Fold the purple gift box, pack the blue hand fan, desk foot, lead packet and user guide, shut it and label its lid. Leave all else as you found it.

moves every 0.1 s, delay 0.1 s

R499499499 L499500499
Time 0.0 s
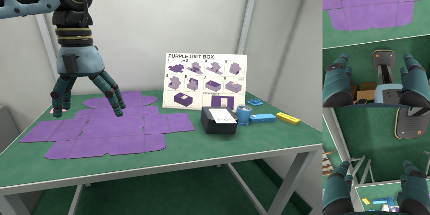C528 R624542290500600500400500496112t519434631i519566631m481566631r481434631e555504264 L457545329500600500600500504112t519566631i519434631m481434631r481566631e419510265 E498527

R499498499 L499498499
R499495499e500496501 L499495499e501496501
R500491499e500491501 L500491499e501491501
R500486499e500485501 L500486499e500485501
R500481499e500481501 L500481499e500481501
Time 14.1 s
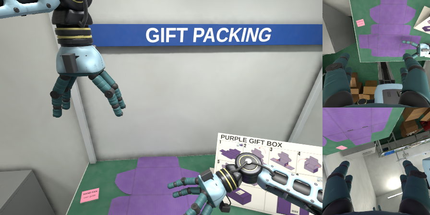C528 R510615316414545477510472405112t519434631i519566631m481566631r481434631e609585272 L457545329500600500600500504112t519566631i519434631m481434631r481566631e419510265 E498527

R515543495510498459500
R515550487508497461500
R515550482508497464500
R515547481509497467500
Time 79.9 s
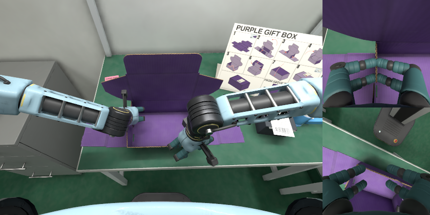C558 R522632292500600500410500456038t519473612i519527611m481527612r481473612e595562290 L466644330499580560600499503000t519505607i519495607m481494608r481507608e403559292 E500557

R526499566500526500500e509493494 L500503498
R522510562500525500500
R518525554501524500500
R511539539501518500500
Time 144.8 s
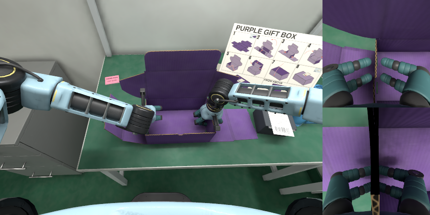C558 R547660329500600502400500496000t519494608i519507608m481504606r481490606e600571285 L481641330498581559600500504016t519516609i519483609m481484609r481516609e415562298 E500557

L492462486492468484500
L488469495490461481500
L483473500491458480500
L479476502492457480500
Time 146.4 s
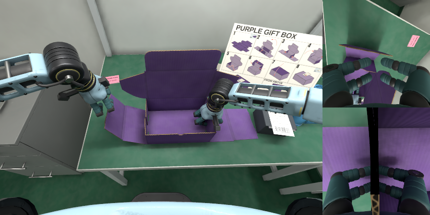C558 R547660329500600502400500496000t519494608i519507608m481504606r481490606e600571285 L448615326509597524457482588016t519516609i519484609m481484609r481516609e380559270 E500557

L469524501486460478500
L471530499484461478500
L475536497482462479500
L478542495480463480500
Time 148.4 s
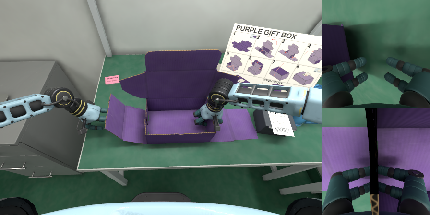C558 R547660329500600502400500496000t519494608i519507608m481504606r481490606e600571285 L443653323547588502412547496036t519526612i519474611m481474611r481526611e380570265 E500557

L550472503
L553467503
L555468502
L552470502500500502500
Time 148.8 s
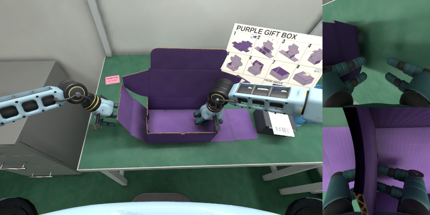C558 R547660329500600502400500496000t519494608i519507608m481504606r481490606e601571285 L456646324548588502412548496038t519527612i519473611m481473611r481527611e384570271 E500557

L547474501500500503500
L541482500500500503500
L537491500500501503500
L533502500e523502522
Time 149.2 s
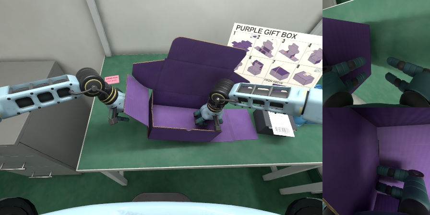C558 R547660328498600501400498496000t519493608i519507608m481506605r481490606e600571284 L473636324546589502411546496038t519527612i519473611m481473611r481527611e389569278 E500557

R499505498499499497500 L529511500500500503500
R498506498 L522516500500500507500
L516519500500500514500
L515525500498500527500
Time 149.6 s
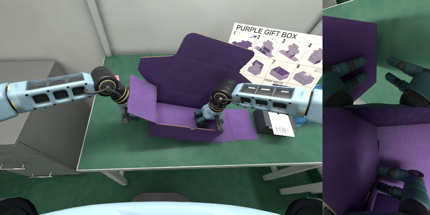C558 R548660329496600501400496496000t519493609i519507608m481507606r481491606e602571283 L482637325545589502411545496037t519527612i519474610m481474611r481527611e395570284 E500557

L517531500498500539500i500499501
R506502501500500501500 L507499502500500502500m500499501 B500500500
L505501501499500501500
R504502501 Li500498502m500498501
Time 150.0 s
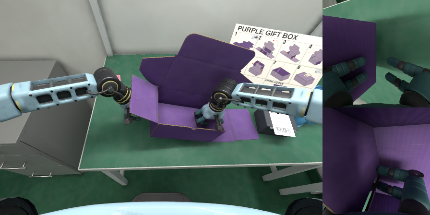C558 R549660329495600501400495496000t519493609i519508608m481508607r481491606e604571284 L484638325546589503411546496037t519527612i519474610m481474611r481527611e397571284 E500557

hold
Li500496503m500496502
Rm500495496r500504497
L503503499500500504500i500496503m500496502
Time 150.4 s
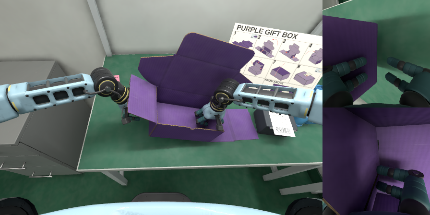C558 R548660329494600501400494496000t519493609i519507608m481507607r481491607e603571282 L482637325547588502412547496036t519527612i519475610m481474610r481527611e395571283 E500557

Li500496502
L502503499i500495502m500496502
L496504498500500501500
L488505497500500499500
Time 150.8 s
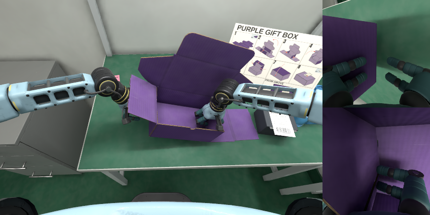C558 R548660329494600501400494496000t519493609i519507608m481507607r481491607e603571282 L482637325546589502411546496037t519527612i519474611m481474611r481527611e395571283 E500557

L479509497i500496502m500496501
L472511497
L468515497m500498500
L467517498m500499500
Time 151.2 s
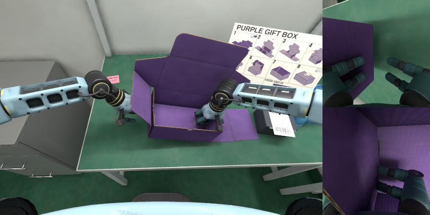C558 R548660328495600501400495496000t519493609i519507608m481506606r481491606e601571282 L476640324547588502412548496040t519527612i519471613m481472613r481527611e390571279 E500557

L467517499i500499499m500500499
L467517498i500500499m500501499
L467516498i500501499
L466515498i500501499
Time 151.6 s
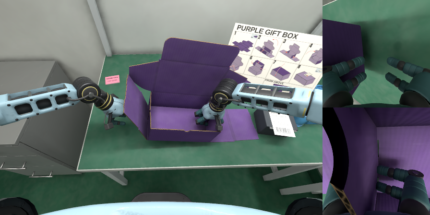C558 R548660328496600501400496496000t519493609i519507608m481505606r481491606e601571283 L465645323547588502412547496039t519527612i519471613m481472612r481527611e386571273 E500557

L467512498i500501499
L470510498
L479506498
L489503499
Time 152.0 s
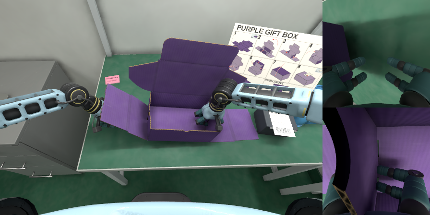C558 R548660328496600501400496496000t519493609i519507608m481505606r481491606e601571283 L454650323547588502412547496038t519527612i519473612m481473612r481527611e383571268 E500557

hold
hold
hold
R499500499500500497500i500493495m500497499
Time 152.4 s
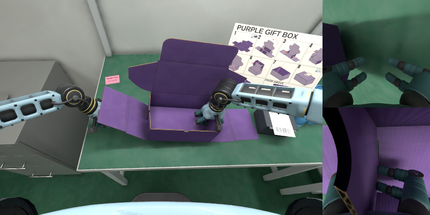C558 R548660328496600501400496496000t519493609i519507608m481505606r481490606e601571283 L451651323547588502412547496038t519527612i519473612m481473612r481527611e382571267 E500557

R499500499500500494500
R498500499500500491500
R498500500500500490500
R498500500500500489500
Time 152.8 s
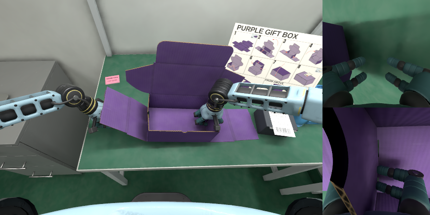C558 R547660328503600501400503496000t519493609i519507608m481505606r481490606e600571284 L451651323547588502412547496038t519527612i519473612m481473612r481527611e382571267 E500557

R498499500501500490500
hold
hold
R501500499500500499500
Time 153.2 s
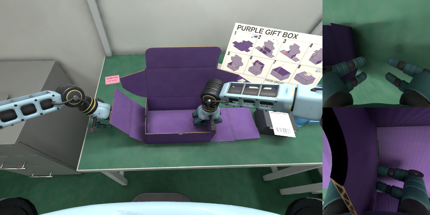C558 R547660328513599502401513496000t519493609i519507608m481505607r481490606e596571287 L451651323547588502412547496038t519527612i519473612m481473612r481527611e382571267 E500557

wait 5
R501500498
hold
hold
R501500498t500504498m500496497
hold
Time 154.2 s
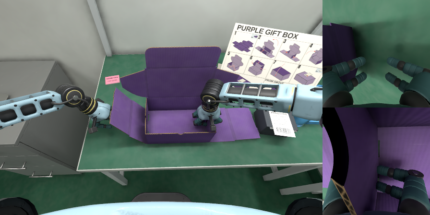C558 R547660328514599502401514496000t519493609i519507608m481505607r481491606e595571287 L451651323547588502412547496038t519527612i519473612m481473612r481527611e382571267 E500557

hold
L494492501
R500499499 L489484502500501500500
L488475502
L494471500
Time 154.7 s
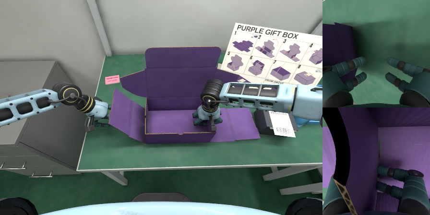C558 R547660328514599501401514496000t519493609i519507608m481505607r481491606e595571287 L449648323547588502412547496038t519527612i519473612m481473612r481527611e381570266 E500557

L509472500
L526475500
L539479501e511497520
L543483500
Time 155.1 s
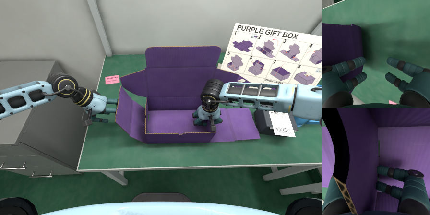C558 R547660328514599502401514496000t519493609i519507608m481505607r481491606e596571287 L453639324547588502412547497038t519527612i519473612m481473612r481527611e380567265 E500557

L532489500
hold
hold
L501499499
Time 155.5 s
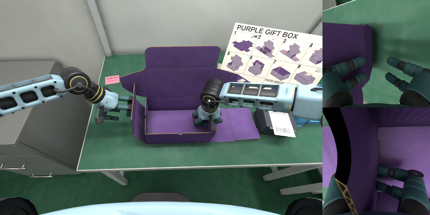C558 R547660328514599502401514496000t519493609i519507608m481505607r481491606e595571287 L462635324547588502412547497038t519527612i519473612m481473612r481527611e383567271 E500557

hold
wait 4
L500499498
hold
hold
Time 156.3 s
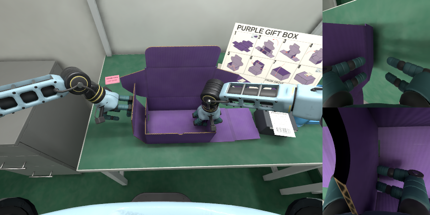C558 R547660328514599502401514496000t519493609i519507608m481505607r481491606e595571287 L462635324547588502412547497038t519527612i519473612m481473612r481527611e383567271 E500557

hold
R501500499 L512498500
L524498500
L533497500500500501500
L535498500500500502500
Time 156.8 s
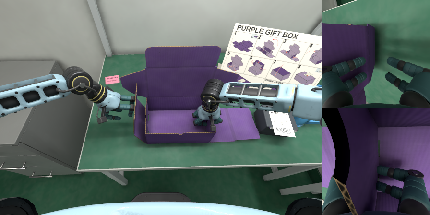C558 R548660328514599502401514496000t519493609i519507608m481505607r481491606e596571287 L465635324547588502412547497038t519527612i519473612m481473612r481527611e385567273 E500557

L535499500500500503500
R500500499 L534501500500500503500
L531506500
L527512499500500502500
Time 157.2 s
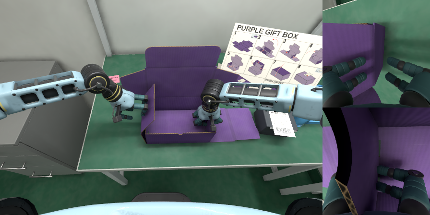C558 R547660328514599502401514496000t519493609i519507608m481505606r481491606e595571287 L475635324545589501411545497038t519527612i519473611m481473611r481527611e391569280 E500557

L520517499500500506500
L514519499500500513500
L508520499500500523500
L505521499500500532500
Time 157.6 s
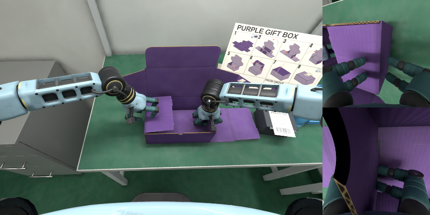C558 R547660328514599502401514496000t519493609i519507608m481505606r481491606e595571287 L484640325539592501408539497038t519527612i519473611m481473611r481527611e399571286 E500557

L502529499500500532500e553497528
L501535500500500526500e549504520
L500529500500500516500
L499517499
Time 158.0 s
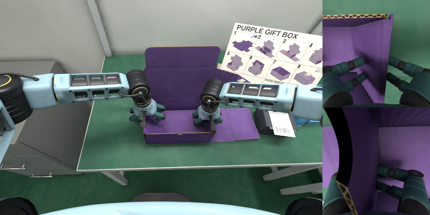C558 R547660328514599502401514496000t519493609i519507608m481505606r481491606e595571287 L484649325506600500400506497038t519527612i519473611m481473611r481527611e414571295 E500557

hold
hold
hold
Ri500493494r500504498
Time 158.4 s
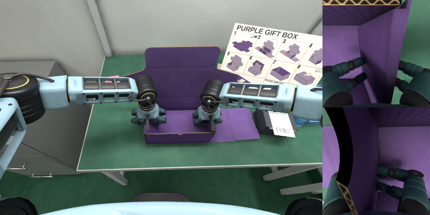C558 R547660328514599502401514496000t519493609i519507608m481505606r481491606e595571287 L484654325500600500400500497038t519527612i519473611m481473611r481527611e419572296 E500557

L499500499500500499500t500498498r500497498
L497500499500500497500
L496501499500500496500t500497498
L495502499501499495500t500497499r500497499
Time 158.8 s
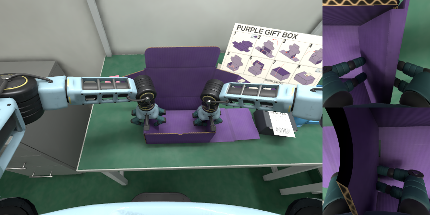C558 R547660328514599502401514496000t519493609i519507608m481505606r481491606e595571287 L484654324502600500400502497036t519525610i519473611m481473612r481525610e418572295 E500557

L495502499501499495500t500496500r500496500
L495501499500500495500t500495500r500495500
L495501499500500494500t500495500r500495500
L495501499500500494500t500495500r500495500
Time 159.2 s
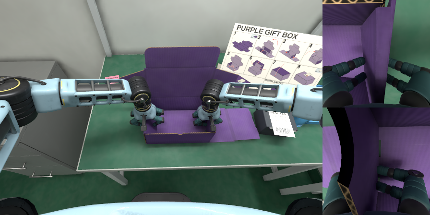C558 R547660328514599502401514496000t519493609i519507608m481505606r481490606e595571287 L483654324507600500400507496031t519520609i519473612m481472612r481520609e414573294 E500557

L495502499t500495500r500495500
L496502499t500495500r500495500
L497502499t500495500r500495500
R500500499 L499502499500500499500t500495500r500495500
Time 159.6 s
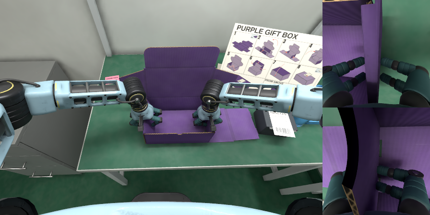C558 R547660328514599502401514496000t519493609i519507608m481505606r481490606e595571287 L482655324512599500401512496026t519514609i519472612m481472612r481515609e411574292 E500557

Lt499500500r500495500
Lt500498499i500504499m500504499r500497499
Lt500494496i500511495m500512495r500492494
Lt500490492i500518490m500518490r500488489
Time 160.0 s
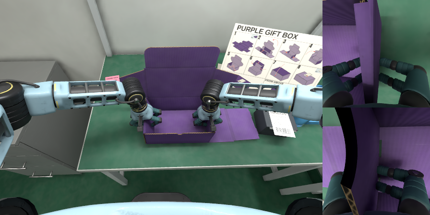C558 R547660328514599502401514496000t519493609i519507608m481505606r481490606e595571287 L482655324512599500401512496022t519512609i519474611m481473612r481511609e411574292 E500557

Lt500490492i500518489m500519489r500486488
Lt500491493i500517490m500517490
Li500515492m500515492
Li500511495m500511494r500489491
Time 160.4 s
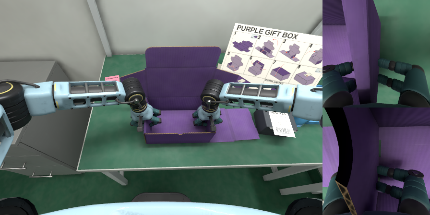C558 R547660328514599502401514496000t519493609i519507608m481505606r481490606e595571287 L482656324513599500401513496010t519508606i519482607m481482608r481507606e411574292 E500557

Lt500492497i500508495m500508495r500488493
Lt500491497i500509494m500509494r500487492
Lt500490495i500511492m500511492r500486490
Lt500491493i500512490m500512490r500486488
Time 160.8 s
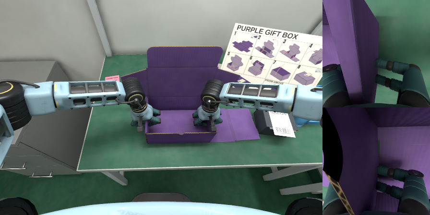C558 R547660328514599502401514496000t519493609i519507608m481505606r481490606e595571287 L481656324512599500401512496004t519504606i519484607m481484607r481504605e411574292 E500557

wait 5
L500502499
L499505499
L499508499500500501500
L500510499500500502500
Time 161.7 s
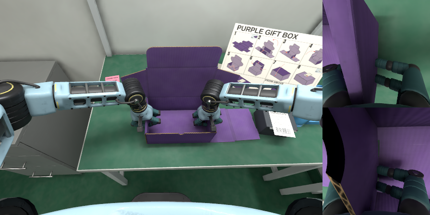C558 R547660328514599502401514496000t519493609i519507608m481505606r481490606e595571287 L481656324512599500401512496003t519503606i519484607m481484607r481503606e411574292 E500557

L499510499500500507500
L499511499500500511500
L499510499499500515500t500492495i500514490m500514490
L499510499499500517500
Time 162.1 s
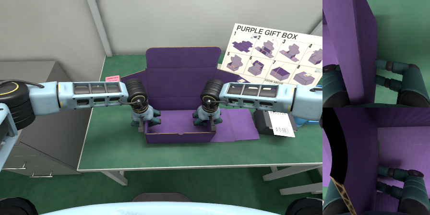C558 R548660329514599502401514496000t519493609i519507608m481505606r481490607e595571288 L481657325508600500400508496003t519503604i519484605m481483606r481503604e414574294 E500557

L498510498499500518500
L498510498499500519500
L498510498499500517500
L499509498499500515500
